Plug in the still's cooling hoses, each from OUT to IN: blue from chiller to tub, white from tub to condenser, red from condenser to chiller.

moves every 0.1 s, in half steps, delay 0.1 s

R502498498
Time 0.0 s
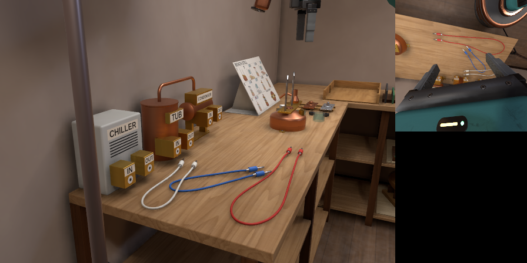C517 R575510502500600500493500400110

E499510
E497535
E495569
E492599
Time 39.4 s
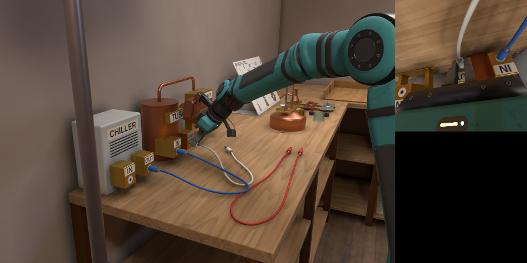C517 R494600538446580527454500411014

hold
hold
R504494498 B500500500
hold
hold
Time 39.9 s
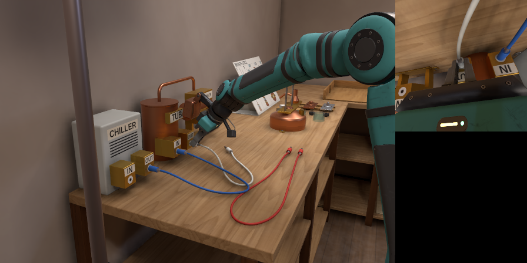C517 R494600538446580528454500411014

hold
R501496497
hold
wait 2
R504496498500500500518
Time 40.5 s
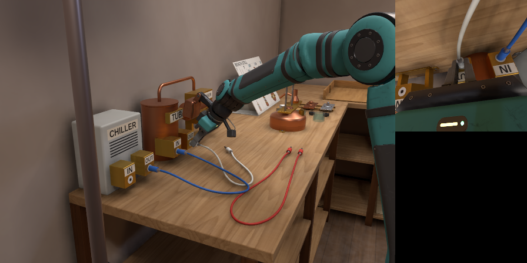C517 R494600538446580528454500411014

hold
hold
hold
R503494496
R512484492
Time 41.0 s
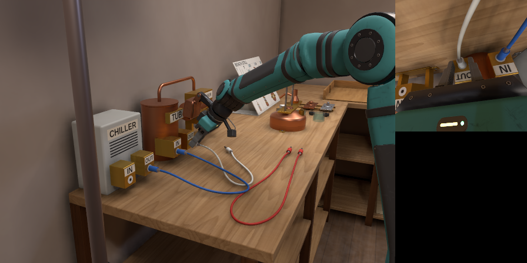C517 R495599538446580528454500411032

R525472487501504502500
R544456489501520502500
R559450496501538502500
R572456510502552503500
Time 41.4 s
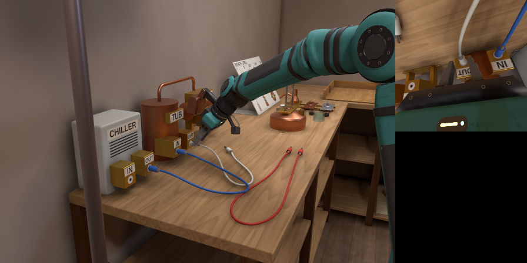C517 R500595537448579531449500414032

R580472520502558503500
R585484528502562503500
R585486530504564502500
R584488529504562501500
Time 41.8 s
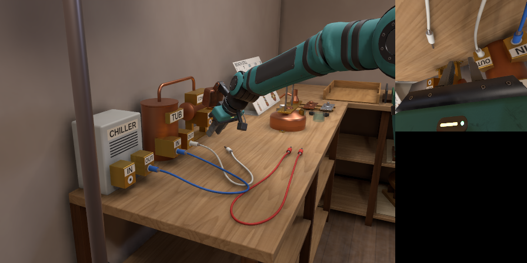C517 R513590540460578548422499438032

R579488527504558501500
R562490520503546502500
R544492514504532502500
R525494508503518499500
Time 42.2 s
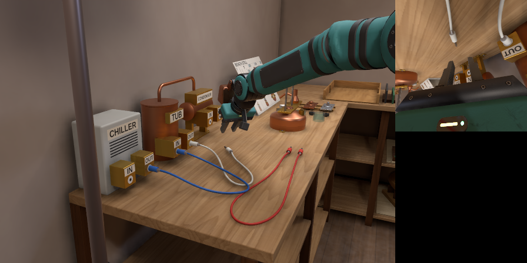C517 R526589545477577560406499466032

hold
hold
hold
hold
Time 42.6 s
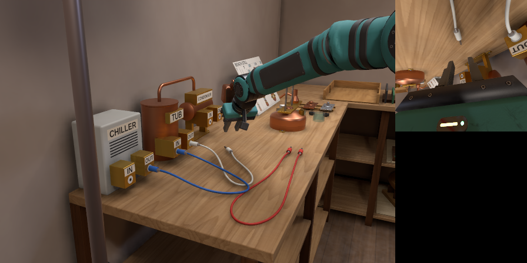C517 R528589546481576562404500471032

hold
hold
R503498497
hold
hold
R502498499
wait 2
R501512498500498500500
R499532498
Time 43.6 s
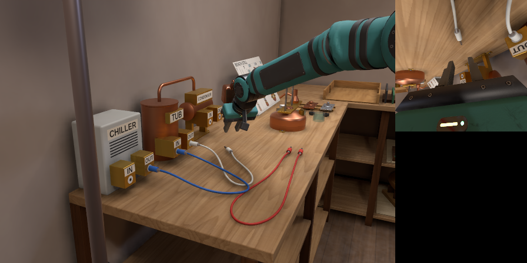C517 R528589546481576562404500471032

R495560496500496500500
R493580496500496500500
R495578496
R499566497
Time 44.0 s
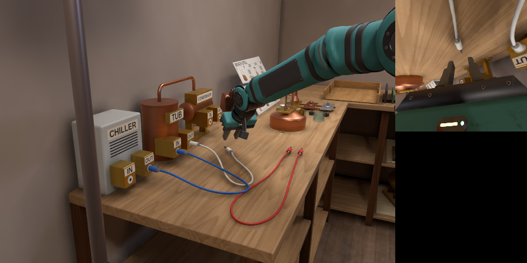C517 R527598545480577561405500469032

R501542498
R503526499
hold
hold
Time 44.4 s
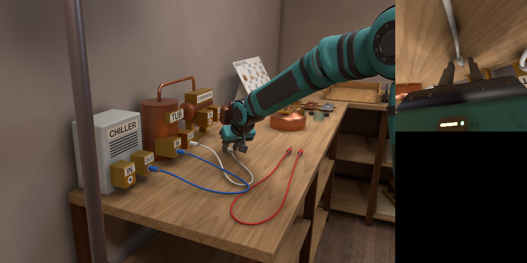C517 R527608545480577561405500469032

hold
R501498498500498500468
hold
hold
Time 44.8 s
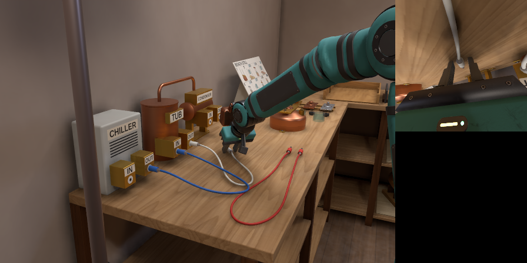C517 R527609545480577561405500468024

hold
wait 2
R501480498500496500500
R502464501500488500500
R502450511498476499500
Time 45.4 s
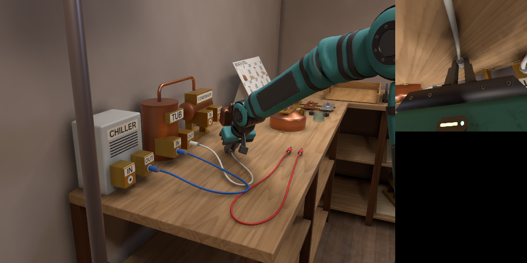C517 R527608545479577561405500467014

R504446523498464499500
R503446534499456502500
R506448547499446502500
R507450560500440500500
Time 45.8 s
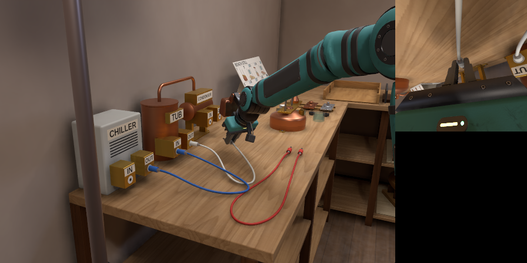C517 R527600549469578555413500450014

R508454569500436500500
R508454572502434501500
R499464559501444501500
R491478543500460500500
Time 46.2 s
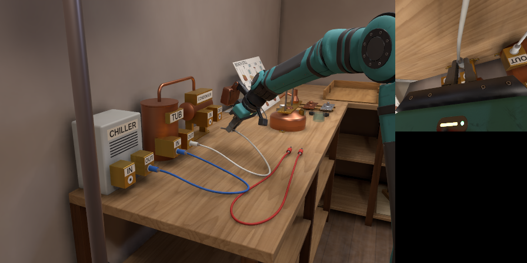C517 R528592560451578539438500422014

R490488521500478500500
R495494507500490500500
R500494500
hold
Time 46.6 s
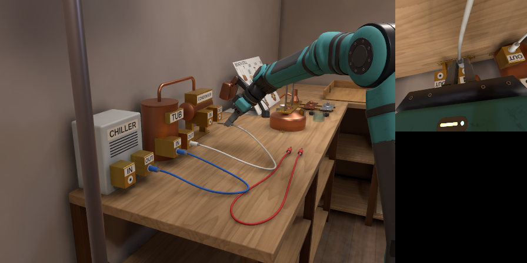C517 R527589566444578529453500412014

hold
R488498504501498502500
R476500510
R467500515
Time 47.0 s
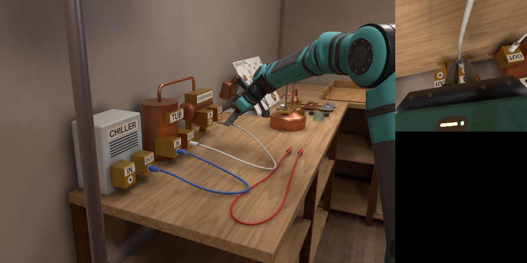C517 R526589567444578529454500411014

R468500517
R473496514
R477496512503498501500
R476496510
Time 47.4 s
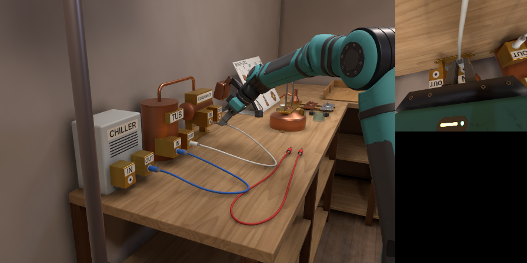C517 R520590570443577529454499411014

R474498511
R472498512501500502500
R470498511502500504500
R468500512
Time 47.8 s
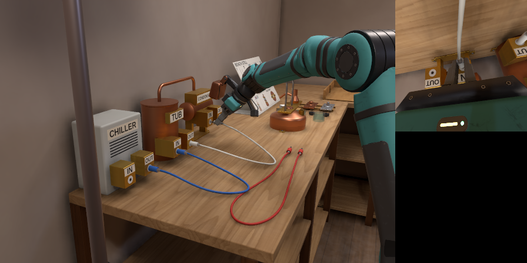C517 R517590572443577529455500411014

R471500513503500505500
R469498514
R465498515
R467498514
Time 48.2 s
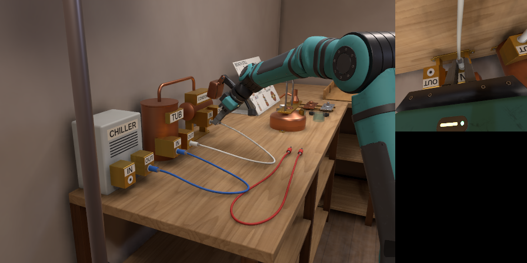C517 R515589573444578528455500411014

hold
R492498502503500505500
R505498497502500504500
R507498496
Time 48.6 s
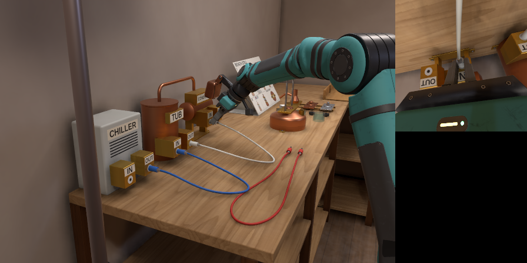C517 R513589573444578528455500411014

R504498495501500502500
hold
hold
hold
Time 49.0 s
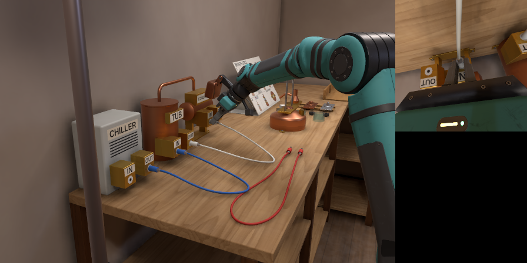C517 R513589573444577529454500411014

R504496498500500500500 B500500500
hold
hold
hold
R503496496500500500518
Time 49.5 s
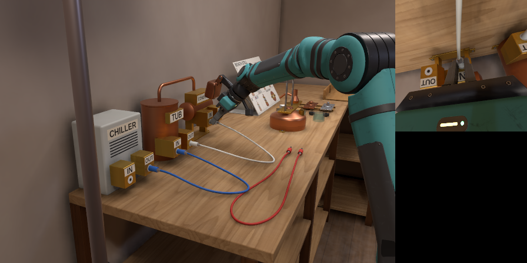C517 R513589573444577529454500411014

hold
hold
R502496499
R505492497
R514480493501500502500
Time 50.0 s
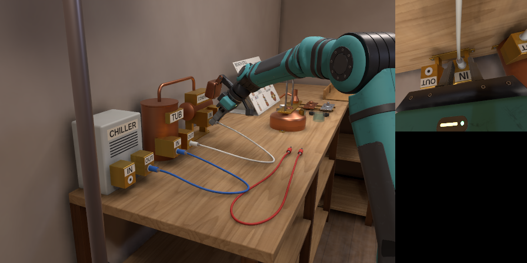C517 R513589573444578529454500411032

R530468484501508502500
R554456474501524502500
R574458465500544500500
R591478458500558500500
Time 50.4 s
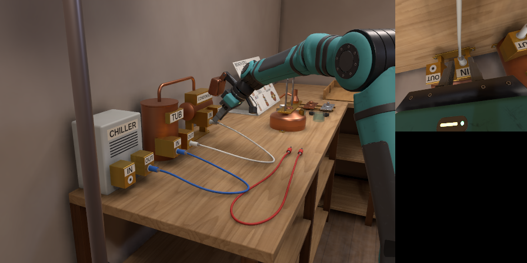C517 R518585571445577532450500414032

R598498455500566500500
R602512454500568500500
R603516452503568500500
R605516451503568500500
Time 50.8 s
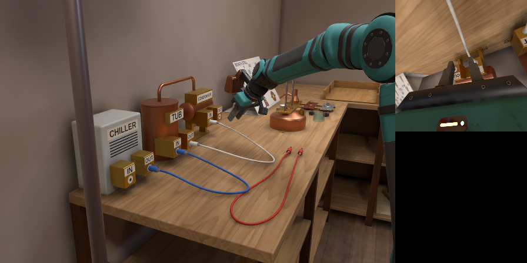C517 R532583565458577548425499434032

R606516449501570498500
R605516450500570500500
R605518447501570498500
R606518447500570498500
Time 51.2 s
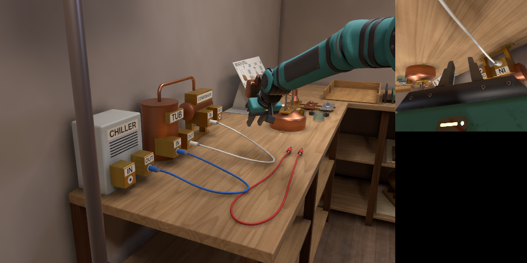C517 R552587555484577562403499476032

R605518446500570498500
R602516448502568498500
R593514452502562498500
R573510461502548498500
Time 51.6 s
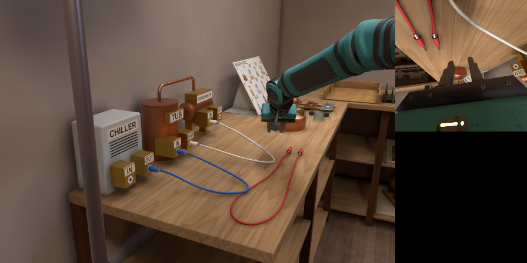C517 R570591546510577563401499517032

R549504474499532498500
R525502487
hold
hold
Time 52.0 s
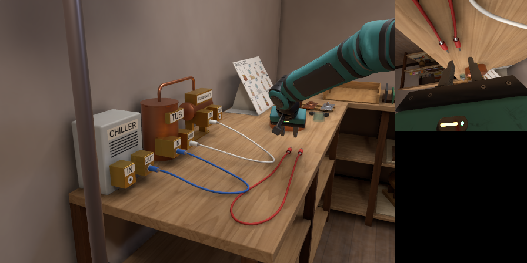C517 R580592541525576560408499539032

hold
R503510503
R505526507
R505550511
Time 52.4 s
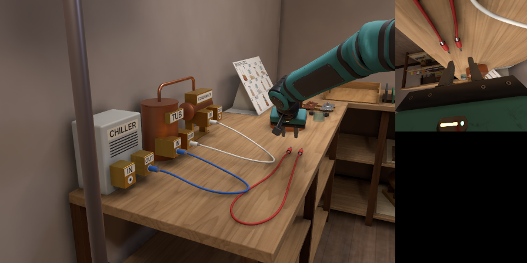C517 R580593541525576559408500539032

R505564513500498500500
R504564509
R503554503
R502536499
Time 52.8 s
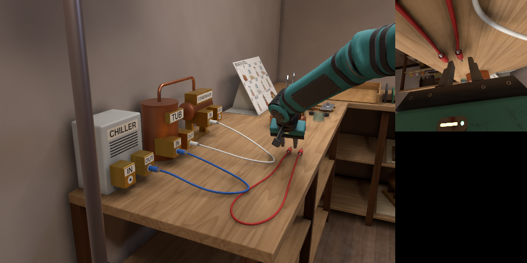C517 R581604544525576559408500539032

R501522497
hold
hold
hold
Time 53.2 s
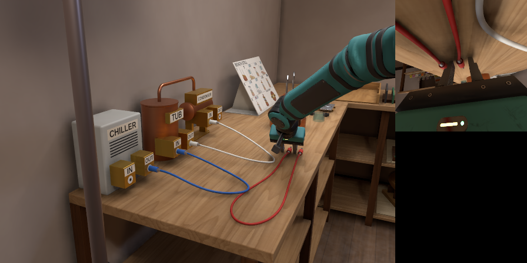C517 R581609544525576560408500539032

R502498499500500500468
hold
hold
R501496497
hold
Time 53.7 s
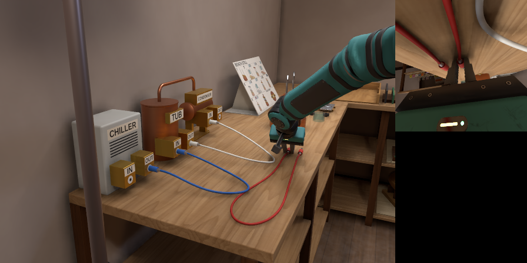C517 R581609544525576560408500539014

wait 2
R500480500500494500500
R497460503500486500500
R484434515498470501500
R471418526499456503500
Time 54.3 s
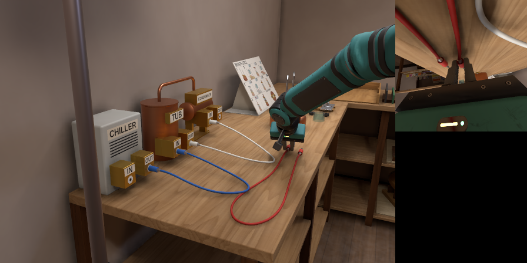C517 R581605544522577560406501534014

R459416541499444503500
R451420551500440502500
R443428561500436500500
R436438568500436500500
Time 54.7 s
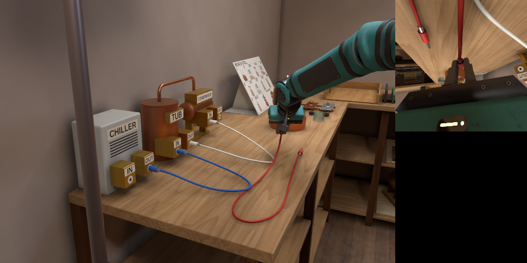C517 R573591552501577563400500501014

R431446573500434502500
R425456578500432502500
R416466585500428502500
R412484588499424502500
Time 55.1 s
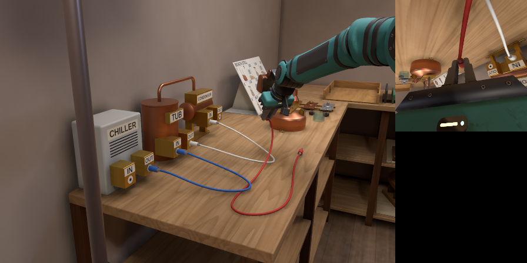C517 R560582565477578558408501462014

R413504589499424502500
R417526582499424502500
R424542572499430502500
R439542552499442501500
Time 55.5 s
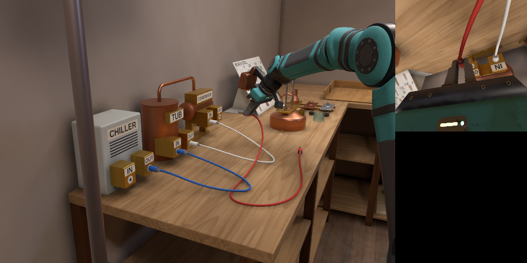C517 R545584580454579541434500425014

R455532533500458503500
R475514514
R490504503500490500500
hold
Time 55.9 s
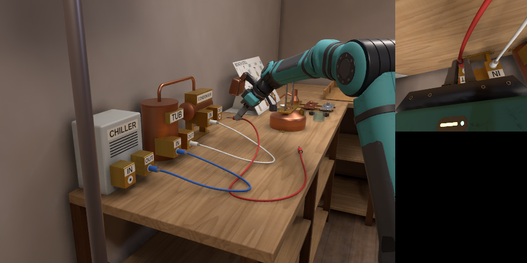C517 R537589586445578529453500412014

R502498499
hold
R500498500
R491498505501500502500
R479498511503500505500
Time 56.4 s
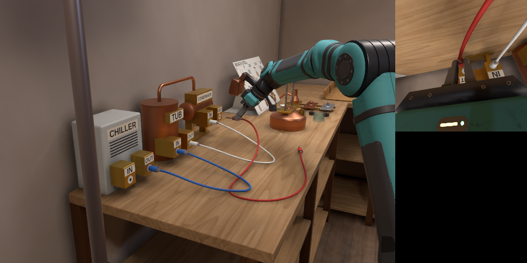C517 R537589586445579528454500411014

R471500513
R471500513502500504500
R472498512
R477496512
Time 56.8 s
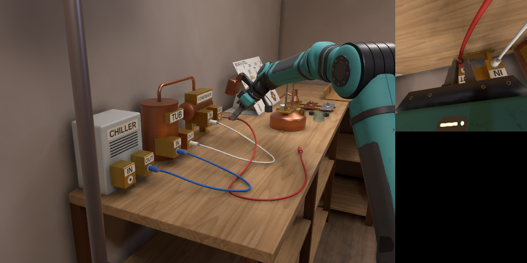C517 R533590589443577529454500411014

R476496510501500502500
R474496511
R472498512502500504500
R472498510
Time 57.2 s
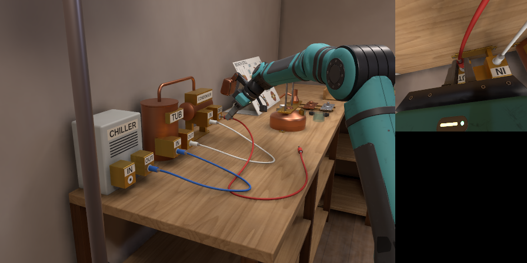C517 R528590591443577529454500411014

R469498514
R469500514505500504500
R469498514
R465498515505502506500
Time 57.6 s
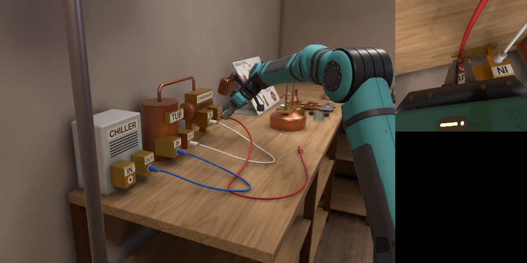C517 R526590592443577528455499411014

R465498515
R472498512
R489498505502500504500
R504498500501500502500
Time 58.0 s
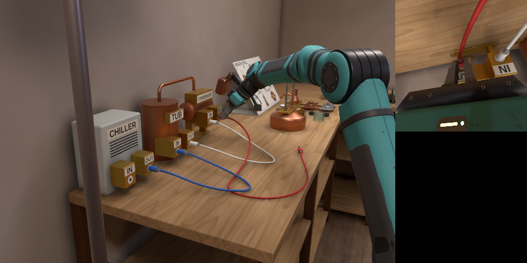C517 R524590593443577529454500411014

R508498498
hold
hold
R504496498500500500500 B500500500
